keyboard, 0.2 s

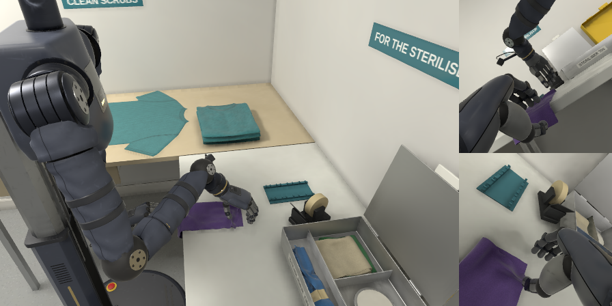R 23 714 703, 0 100 0, 100 0 6, 44, tips 15 17 124, 21 76 125, 4 76 126, -13 77 122, -28 79 109. L -218 751 687, 83 56 4, -56 83 -3, 34, tips 15 -22 124, 21 -71 126, 4 -72 125, -12 -72 122, -28 -74 109. Base. Camera 1611, -1 56 83, 100 1 0

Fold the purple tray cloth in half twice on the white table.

R> r6 L> x1
